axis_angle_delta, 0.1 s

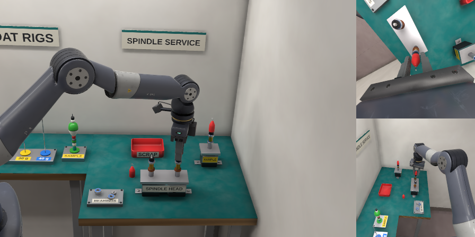R 664 53 151, -1 0 -100, 51 86 0, 28. Base. Camera 186 -1042 921, 34 81 -48, 93 -36 6

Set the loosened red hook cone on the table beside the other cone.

position: 0.0 0.1 -0.1; rotation: -0.01 0.00 -1.00 26.4; gripper: 3.4
base: 0.0 0.0 0.0
